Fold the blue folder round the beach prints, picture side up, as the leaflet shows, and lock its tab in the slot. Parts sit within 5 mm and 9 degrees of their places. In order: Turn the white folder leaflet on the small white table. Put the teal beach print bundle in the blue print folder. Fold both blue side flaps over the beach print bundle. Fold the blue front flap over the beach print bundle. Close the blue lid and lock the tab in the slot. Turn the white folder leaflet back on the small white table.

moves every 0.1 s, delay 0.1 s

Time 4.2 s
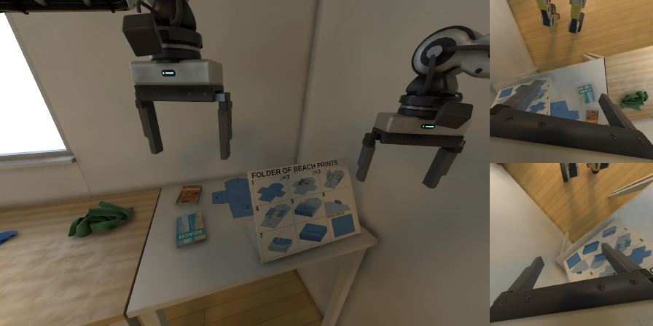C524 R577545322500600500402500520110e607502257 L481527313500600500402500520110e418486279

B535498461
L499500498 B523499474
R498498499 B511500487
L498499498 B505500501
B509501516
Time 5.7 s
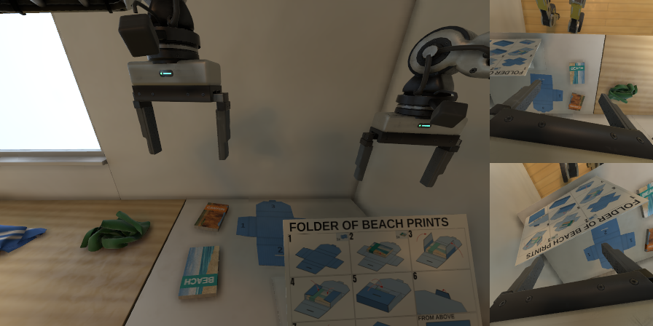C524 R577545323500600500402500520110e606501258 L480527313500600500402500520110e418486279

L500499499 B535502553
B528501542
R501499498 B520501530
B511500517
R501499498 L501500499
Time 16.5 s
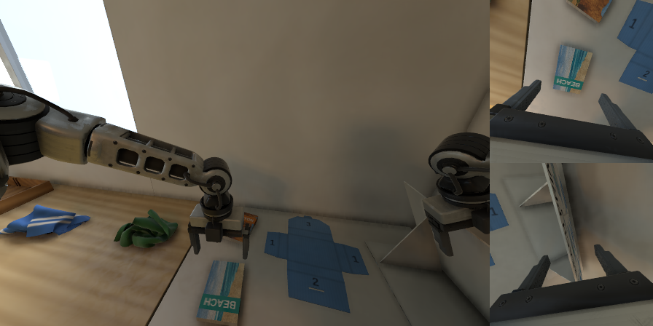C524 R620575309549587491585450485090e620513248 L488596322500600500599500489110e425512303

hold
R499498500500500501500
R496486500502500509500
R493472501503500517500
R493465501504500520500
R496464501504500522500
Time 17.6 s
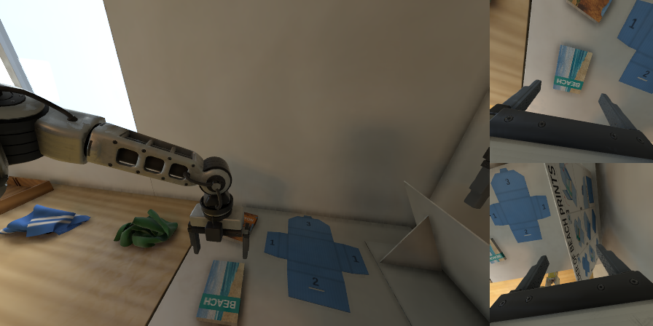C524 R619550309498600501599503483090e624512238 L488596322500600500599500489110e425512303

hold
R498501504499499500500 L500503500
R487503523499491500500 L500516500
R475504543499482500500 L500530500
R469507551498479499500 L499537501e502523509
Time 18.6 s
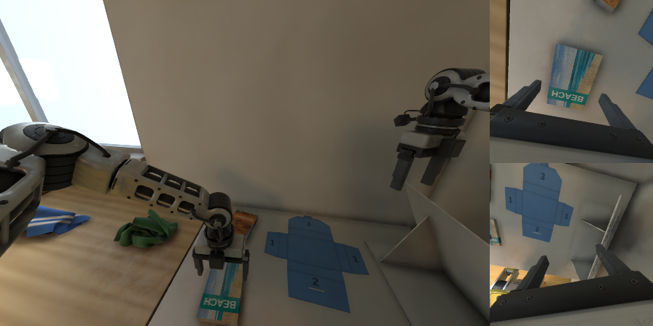C524 R601559340499600496594502534094e601515271 L488621322500600500599500489110e428528308

R492546513500479499500 L501500500
R496553507500478499504
R499558503499478499500
R501560501499479499505
R500561500500479499500
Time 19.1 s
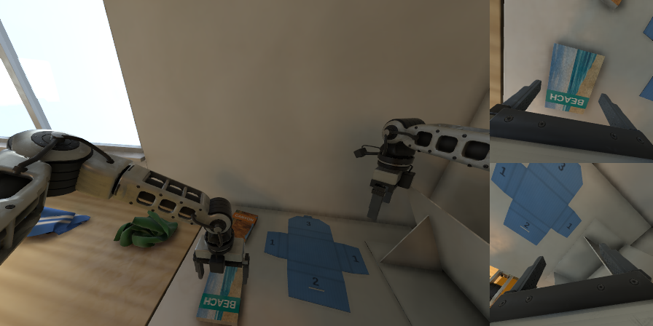C524 R598587345503600494572502569108e600529276 L488621322500600501599500489110e428528308

R500560499500479499500e500524502
R500554499500478499500
R500547500500478499500
R501540500500479499500
R500532500500480499500
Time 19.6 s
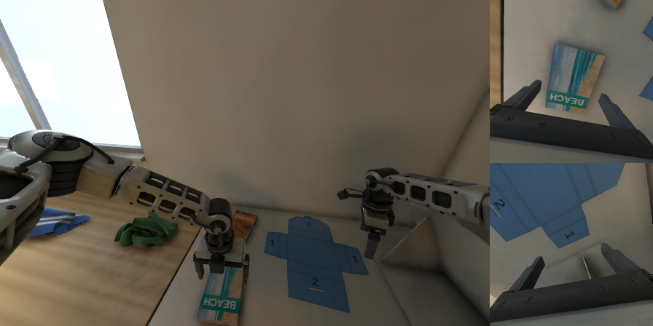C524 R598615345507600496542501591108e599540278 L488621322500600501599500489110e428528308

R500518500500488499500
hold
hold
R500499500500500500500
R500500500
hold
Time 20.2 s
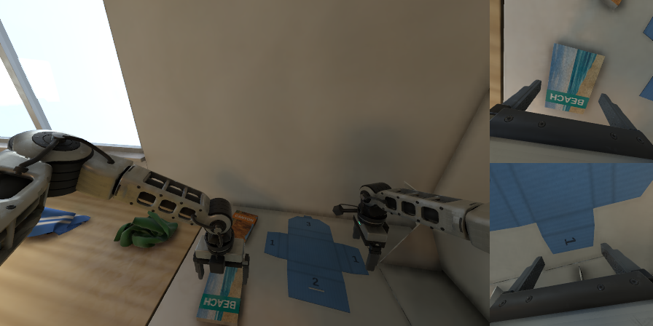C524 R598624345509600497524501597108e598545279 L488621322500600500599500489110e428528308

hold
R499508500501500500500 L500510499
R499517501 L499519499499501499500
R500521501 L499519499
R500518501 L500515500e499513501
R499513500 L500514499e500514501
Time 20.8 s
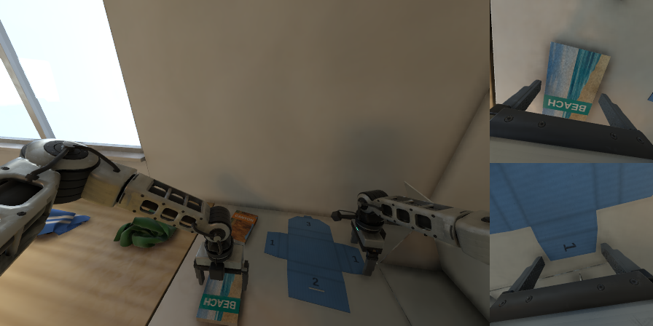C524 R598631345509600498524500597108e596549279 L488628321501600499599499488110e429532309

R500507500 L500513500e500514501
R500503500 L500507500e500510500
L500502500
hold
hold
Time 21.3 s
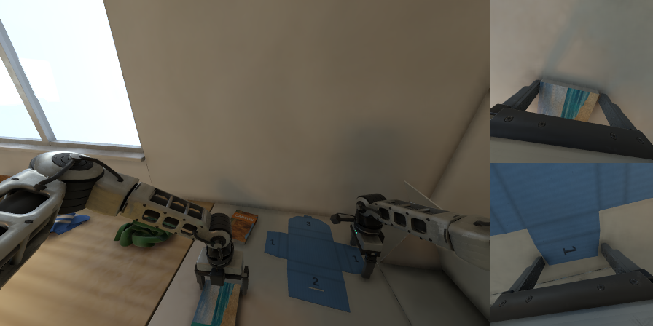C524 R598633345509600498524500597107e595551280 L488632321501600500599499488110e429537309

hold
hold
hold
L498501495500501501500
L495500489501503501500
L495500480
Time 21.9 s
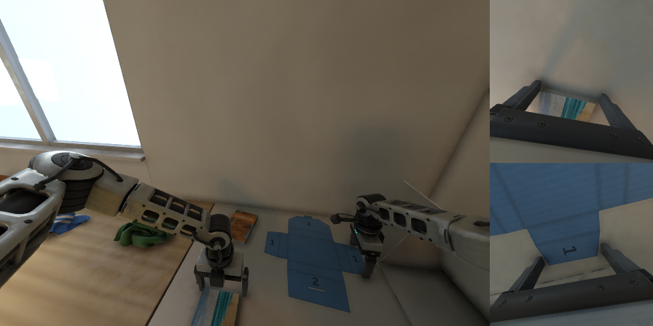C524 R598633345509600498524500597108e595551280 L488632320500600500599500487110e429537309

L495500473
L495501469e490507497
L496501470e489509498
L497501478e495506498
L498500486e498502499
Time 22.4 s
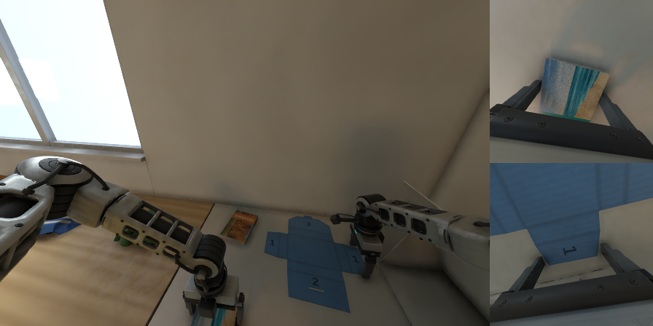C524 R598633345509600498524500597108e595551280 L485632305500600501599500486110e424539308

L499500493e498503499
Le499500500
hold
hold
hold
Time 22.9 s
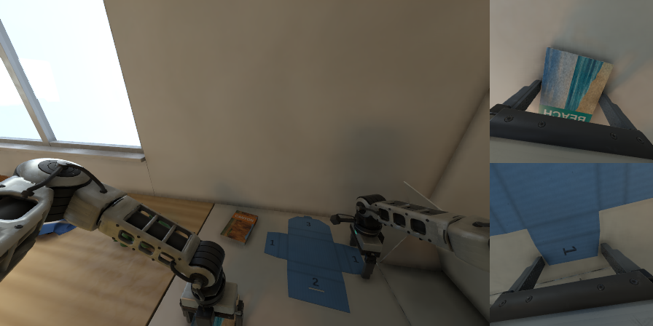C524 R598633345509600498524500597108e595551280 L485632303500600501599500486110e423540308

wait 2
R500502500500500500491 L500500500500500500460
L500500500500500500460
L500500500500500500460
L500500500500500500490
R500502499500500500495 L500500500500503500490
L500498500500508500490
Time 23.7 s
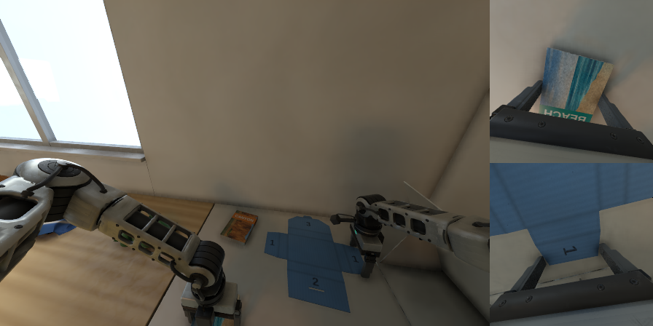C524 R598633345509600498524500597103e595551280 L485632303500600501599500486102e423540308

R496502496 L500497500500511500500
R490501491 L500496500500512500500
R485501485500499500500 L500495500499512500500
R482501482 L500495500499512500500
R480501480501499500500 L501496501500512500500
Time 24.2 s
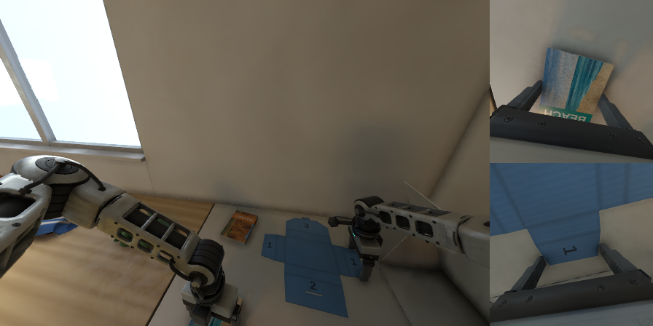C524 R593633340509600498523500597103e600547277 L485631302500600500593500465102e423538308

R477501477 L500495500500512500500
R474502476500499501500 L500495500500512500500
R473502476499498500500 L500496500500512500500
R472502477 L500496500500512500500
R471501477500499500500e501490499 L500495500500512500500
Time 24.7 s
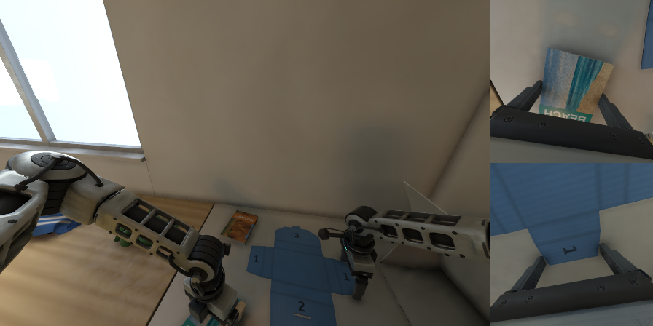C524 R581633329509600498521500598103e604543274 L485629303500600500584500446102e423536307

R470501477 L500494500500512500500
R470501477500498500500 L501494500500512500500
R471501478 L501494500500512500500
R472502479500499500500 L502494501500512500500
R473502482500499500500 L502495501500512501500
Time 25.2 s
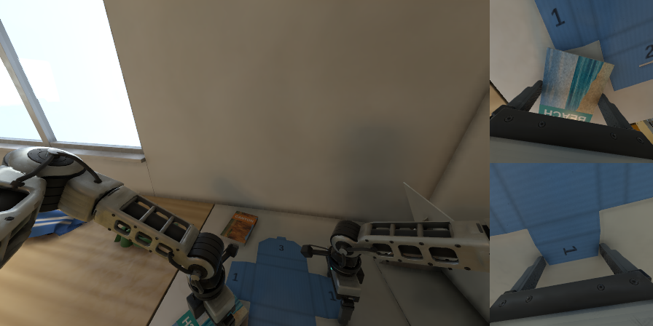C524 R565634317509600499519500598103e603541275 L485627303500600500569500428102e423534307

R474502484 L502495501500512501500
R478502485500499500500 L502495501500512500500
R481502488 L503496501500512500500e502495500
R486502492e493499505 L504497501499512500500e505494501
L504497501499512500500
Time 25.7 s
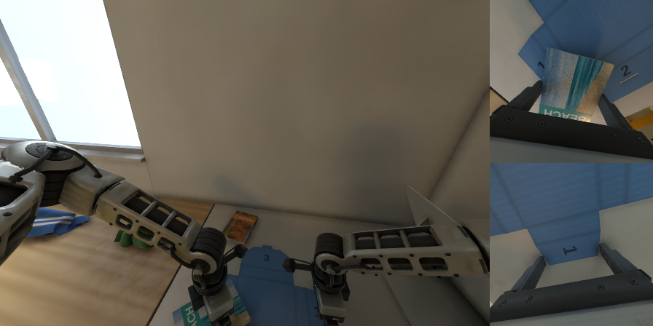C524 R551633308509600499517500599103e599539278 L486623303500600500548500412102e425530308

R499502499500499500510 L504497502500512500500
L505498502500512500500
R501497500 L505497502500512500500
R502487500500501500500 L505498502500512500500
R506483500500508501493 L510499503500512500500
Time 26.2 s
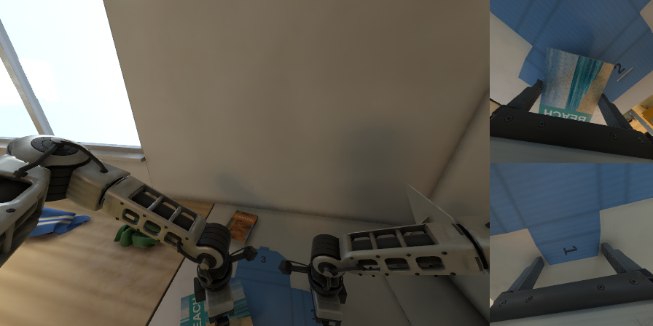C524 R550632306509600499517500599110e599538278 L489623304500600499526500404102e428530308

R512487499500519501500 L518499506500512500500
R516494498500526501493 L524499509500512500500
R518497497500529502500 L527500510500512500500
R518497497500529502492 L530500510500512500500
R518498497501529502500 L533500511500512500500
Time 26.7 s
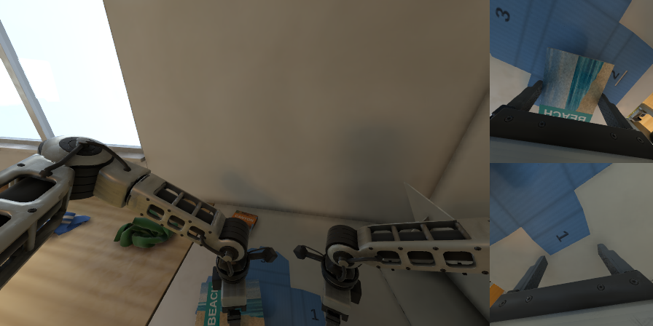C524 R558627305505600496555501583088e607536271 L500623308499600499503499400102e440532311

R518498497501529502493e515496487 L530503511500512500500e528503502
R518498497501529501500e515496485 L524506509501512499500
R518498497501529501493e515499484 L516508506501509499500
R518498496501529501500e514499484 L509512503
R518498496501529501493 L504511501
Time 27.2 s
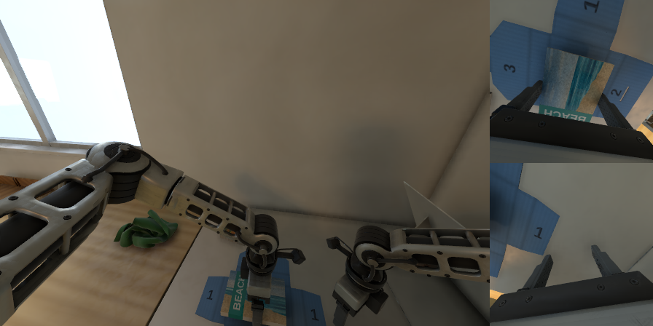C524 R567626304499600497591502541074e616536263 L513626313500600500483500401102e451536312

R518498497501529501500 L501505501
R518498497501529501493
R518498497502528501500
R514498498502522501500
R507499499
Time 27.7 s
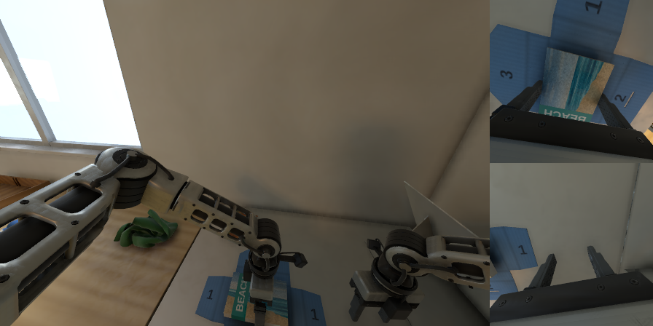C524 R577625302496600500600504493060e621536255 L514628313500600500484500401102e452537312

R501500500500502500500
hold
hold
hold
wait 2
L504505498
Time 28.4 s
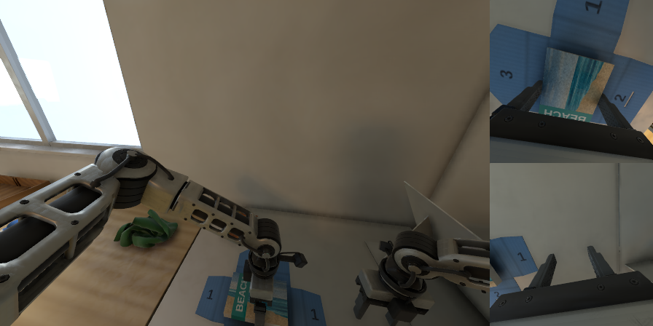C524 R578625302496600501599504483060e622536253 L514628313500600500484500401102e452537312

L507509497500499501500
L506508498
L502505500500499500500
hold
L499501500500500500510
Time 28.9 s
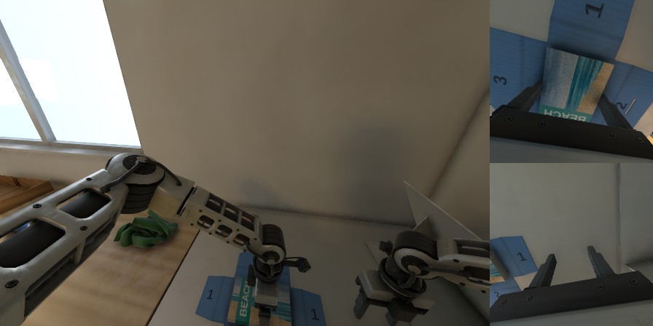C524 R578625302496600501599504484060e622536253 L516632312500600500485500401102e454539312

hold
hold
hold
L500498499
L500489499
L499480501500498500500
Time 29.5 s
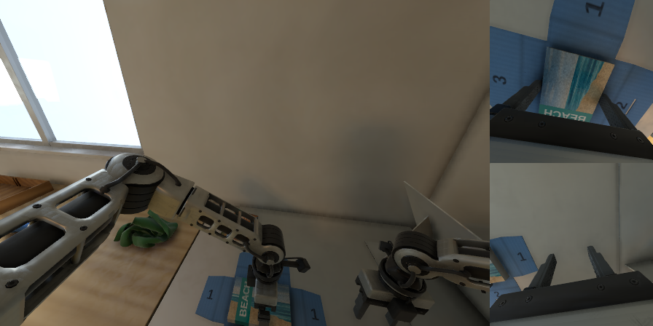C524 R578625302496600501599504484060e622536253 L516632312499600500485500401110e454539312

L492481502500487500500
L484487504500476500490
L478493505499471500500
R498500500 L476498506499470500491
R490501501 L475501506499470500500
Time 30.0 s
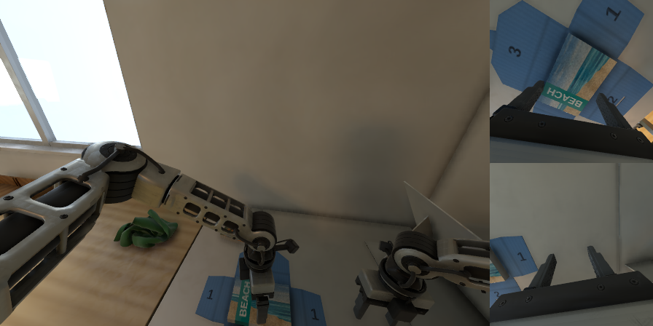C524 R578625302496600501599504483060e622536254 L508624314500600499521499402091e444534312

R480502503 L475501506499470500492
R475502505e486499519 L475501506500470500500e479495497
R475502505 L475501507500470500492e480496496
R476503504 L475501507499471500500e477499495
R476503503 L476502506499471499491e477499494
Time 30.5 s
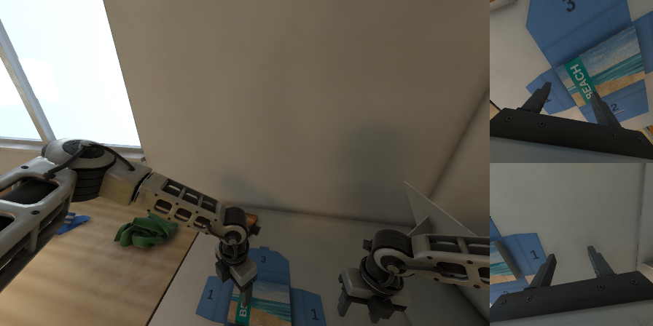C524 R567626304496600501599504484060e616536263 L495624318501600498571498430075e431532310

R476503504499500499500 L475502506500470499500
R476502504 L475502506500470500494
R475502504 L479505505500473500500
R476503504 L484510504500478500500e482514494
R481505504 L490517503500487500500
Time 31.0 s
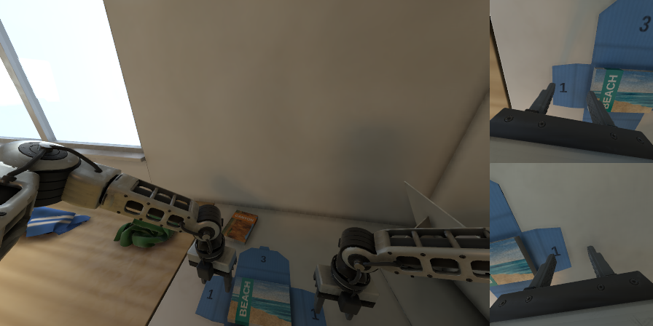C524 R553627306497600500599503483060e607538272 L482626321503600499597497476060e420534306

R485507503 L494520502
R491511501 L498515500
R496514500 L500508500
R499511500
R500506500
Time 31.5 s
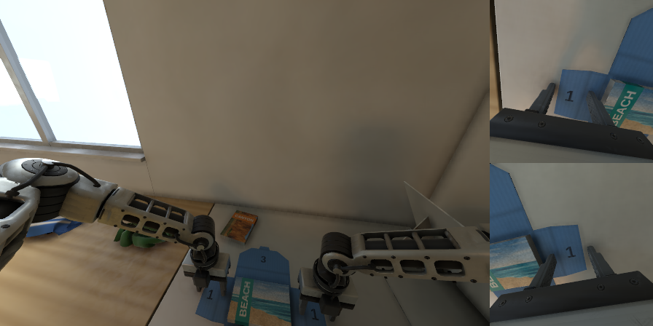C524 R548632307497600500599503483060e603541275 L480633321503600499599497484060e420539306

R500503501
hold
hold
hold
hold
hold
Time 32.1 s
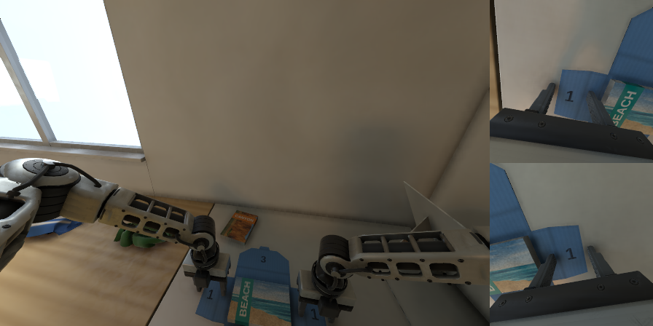C524 R548633307498600500599502483060e603542276 L480633321503600500599497483060e420539306

hold
R499502501 L502501500
R496501501 L503501500
R493501502 L506500500
R492501502 L507500500
L504500500
R497500501
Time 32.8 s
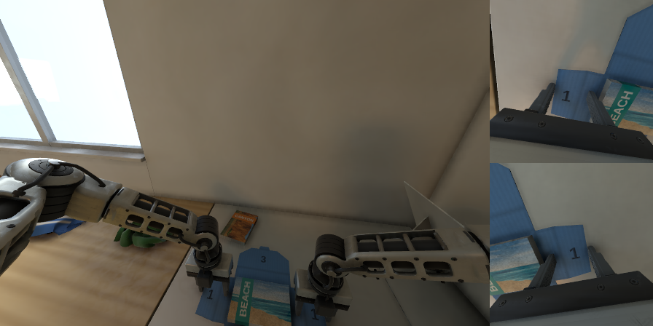C524 R546633307498600500599502483060e601542276 L482633321502600500599498483061e421539307

R496498501 L503497499
R497496500 L502496500
R501497498 L498497502
R505499495 L495499505
R505501488 L496501513
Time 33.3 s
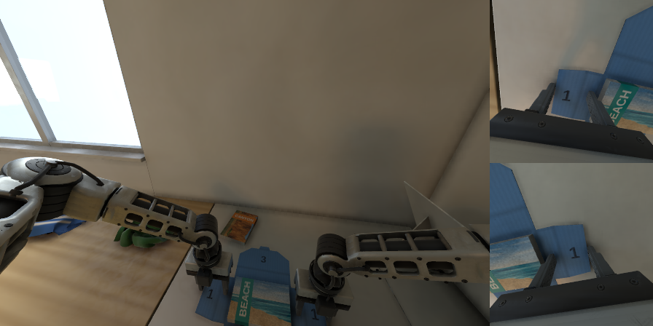C524 R546633307497600500599503483060e602542276 L481632322503600499599497483060e421539307

R500501482e504496497 L500502518
R498502486 L502502513
R498502494 L502502505
R495501499 L505501501
R491500501 L509500499
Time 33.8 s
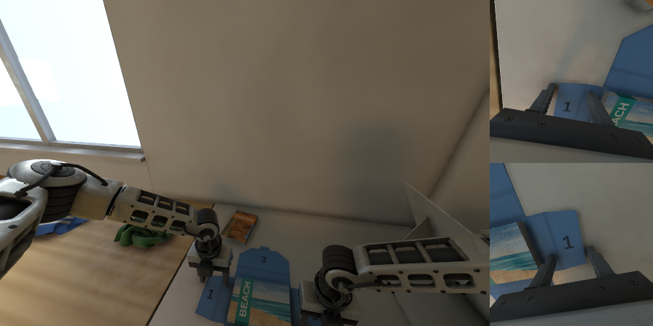C524 R546633301497600500599503483060e603541275 L482633327503600499599497483060e422540307

R493498502 L507497499
R496494501 L503494499
R496489501 L504490499
R495486502 L505487499
R492484502 L508484498
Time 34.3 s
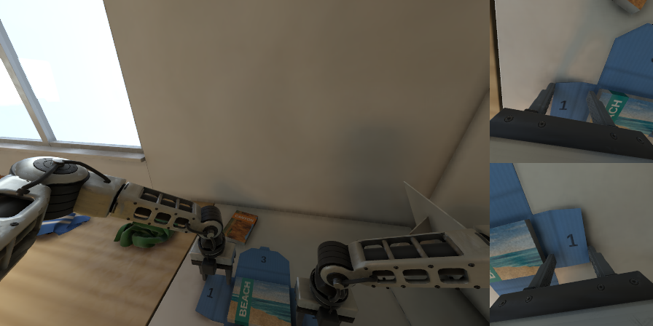C524 R544630301498600500599502483061e603539276 L483630327502600500599498483061e423538308

R490483503501499501500 L511483498
R487485503504499501500 L513485497498500498500
R486489503508500501500 L514489497497500498508
R485495503512500500500 L516496497495500500500
R487501502516500498500 L517502497493500501517
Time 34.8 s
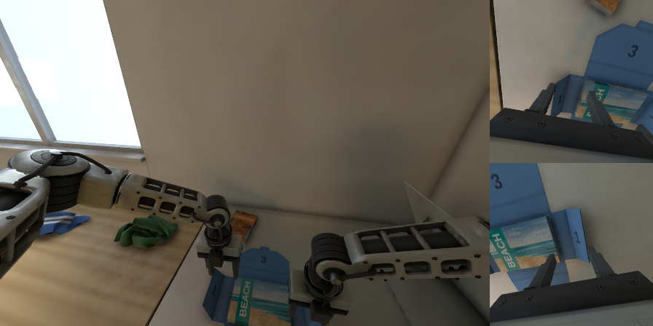C524 R538623303498599511599504484060e600536277 L490623326503600495599496484060e427536309

R489507502518500497500 L516508497492500501500
R491510501519500497500 L514510498492500501525
R494507501519500497500e487511508 L511507499493500501500
R495502501518500497500 L509503499493500501510
R492495502515500497500 L510497498494500501500e513500502
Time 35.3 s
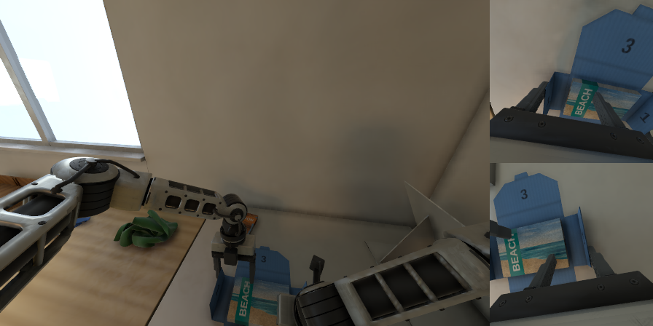C524 R533625303503591542599503485060e595539280 L497625325501598482599496484094e435540311

R489491502510500498500 L512492497496500501508e513496502
R485491502505500499500 L514492497e513497502
R482494503 L517494497499500500508e512499501
R481497504 L518495497e513500501
R481501504 L519497497e516498501
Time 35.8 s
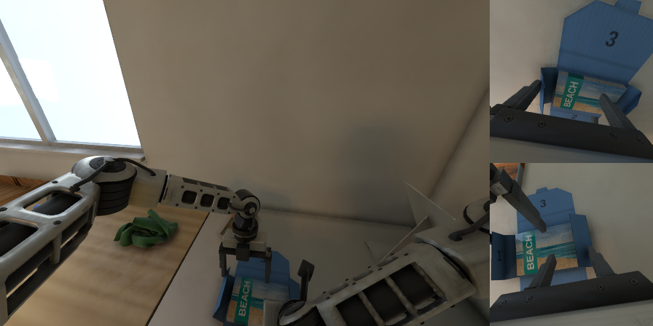C524 R526622304506585553599503485060e587541284 L504623323500597477599496484110e442540312

R484506503 L518501497501500500500e517501501
R488507502 L516504498501500501500
R493505501 L513506498500500502500
L511507498500501502500
L507506499501501502500
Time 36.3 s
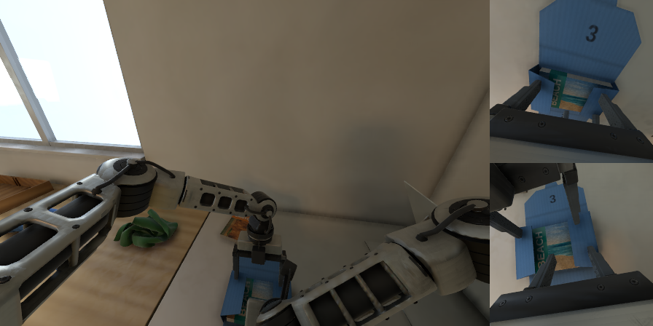C524 R519624305506585553599503485060e579544287 L513624322497597477599499484110e453542312

L502505500501501502500
L498506501500500502500
R500499498499500501497 L497507501500500502500
R498492491493500501500 L498506500
R495486481487500501484
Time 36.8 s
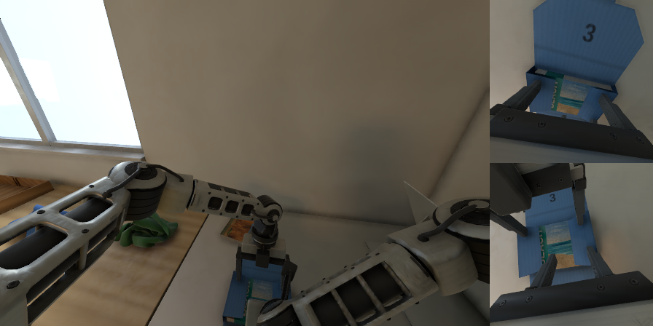C524 R519624305505586551599503485057e580544287 L514626322494597478599502483110e455543312

R490491471484500501500
R487500464484501501484
R485505460484501502500e489509502
R484506459484500502484e488510502
R485507459484500502500e490511502
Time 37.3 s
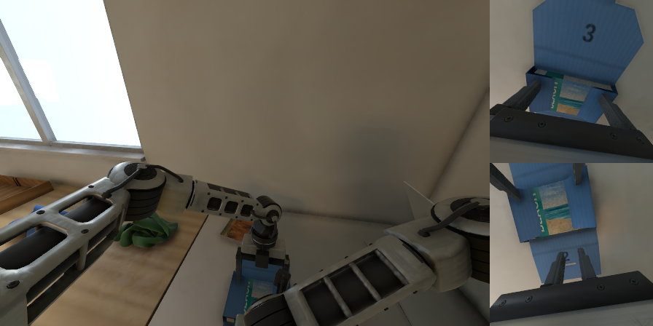C524 R513622286503597524599501484011e578544287 L514627322495597478599501483110e455543312

R485508461484500502492
R488511468487500501500
R491515477490500501500
R495519486
R498521494
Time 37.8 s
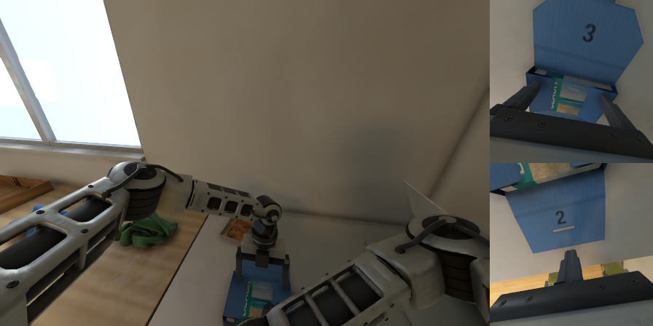C524 R506629268500600500599500484000e572554287 L514626322495597478599501483110e455543312

R500516499
R500509500
hold
hold
hold
R498502502499501500500
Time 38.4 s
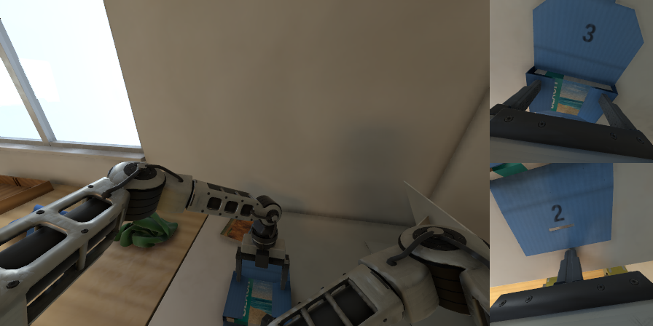C524 R506633268500600500599500484000e572556287 L514626322495597478599501483110e455543312

R497502504499502500500 L499504500
R497502507
R498502509 L500504500
R499502508
R500501506 L500504500
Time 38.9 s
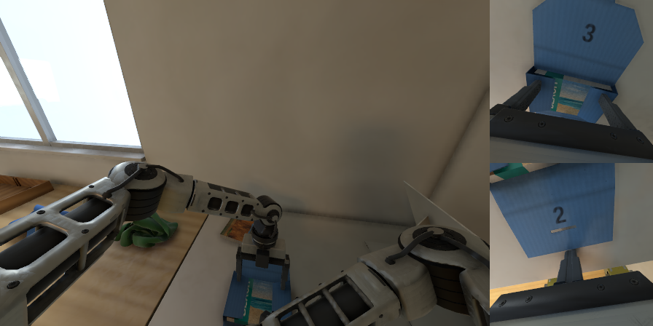C524 R505633269501600499598499483000e572557287 L514626322495597478599502483110e455543312

R500499505 L500504500
R500496504
R500497501
R500500498
R500503498
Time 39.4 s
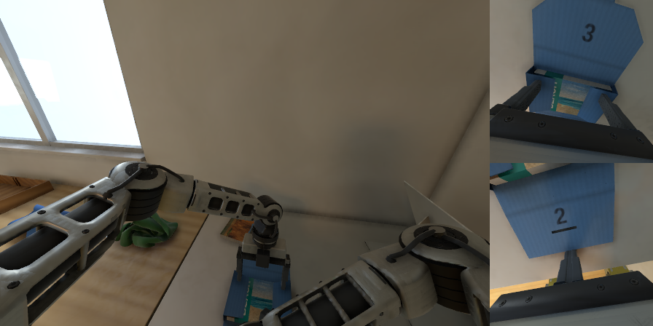C524 R505633269500600499598500482000e572556287 L514626322495597478598502483110e456543312

R500504500
R500503503
R501501505
R501497506
R501493504
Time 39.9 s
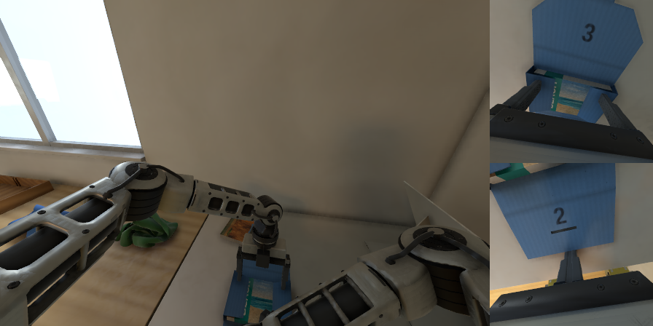C524 R505633270500600499598500483000e572557287 L514626322495597478598502483110e456543312

R501488505
R501484506
R501481508
R502480509e503483502
R502479511
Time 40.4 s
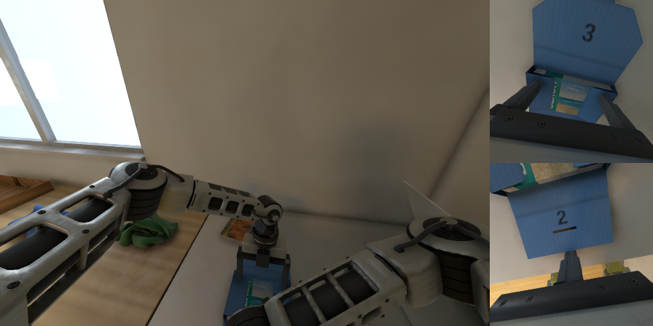C524 R506624272500600499598500482000e574551288 L514626322495597478599501483110e456543312

R502479513
R503480514
R503481516502500500500
R503483518505500499500
R504485522508500498500
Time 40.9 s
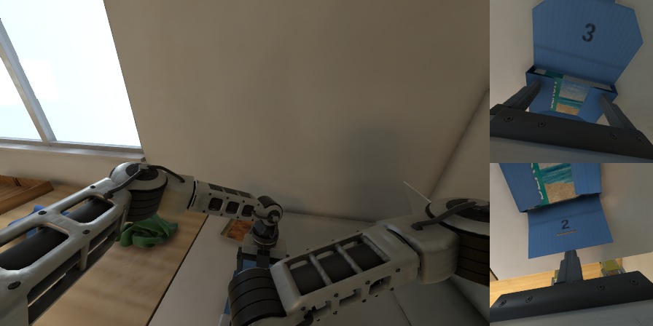C524 R507615278500600501598500482000e576545288 L514627322495597478599501483110e456543312

R506487530513500498500
R507490537516500497510
R507496537518500497500
R506502533519500497525
R505508527519500496500
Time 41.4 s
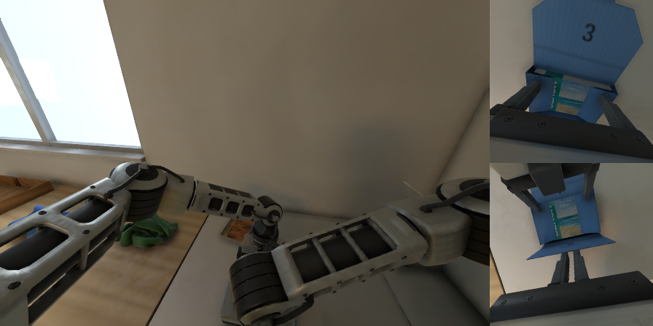C524 R510610297506595532598500482035e576537288 L514627322495597478599501483110e456543312

R504514521519500496524
R502518514518500497500e482507504
R502518509517500497525
R501517506515500497500
R501515504513500498523
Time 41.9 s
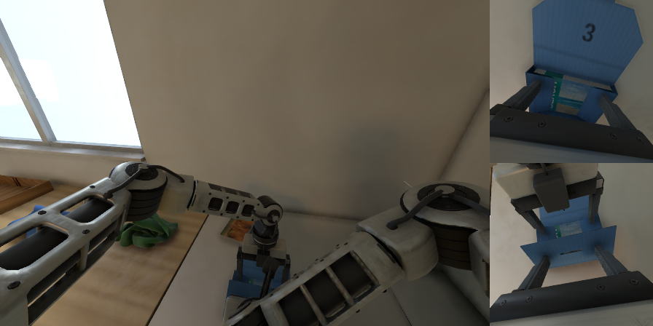C524 R512619304512579561598499482085e566542290 L514626322495597478599501483110e456543312

R501511502507500499500
R501507502
R500507501500500500500
R500507499
R500506498
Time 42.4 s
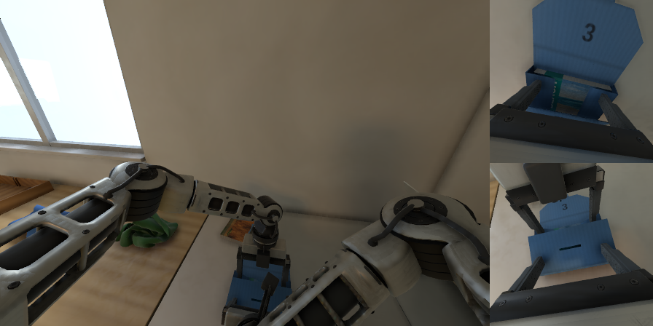C524 R512622305512574567598500482108e563545290 L514626322495597478599501483110e456543312

R500506499
R500507499
R500507499
L498502499
L498498499
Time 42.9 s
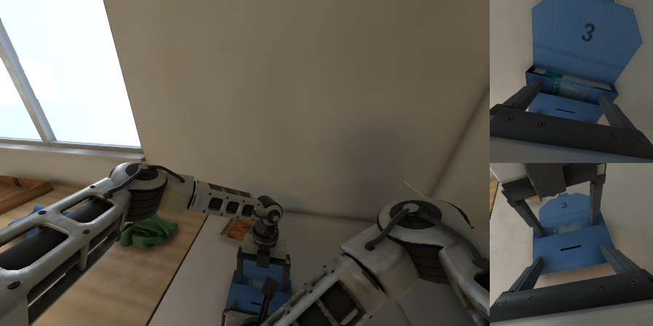C524 R512624305513573567598500482108e563547290 L515626322495597478599501483110e456543312

L498496499
L499495500500502501500
L501493505502513499500
L502492510503525498500
L502493513503529498500
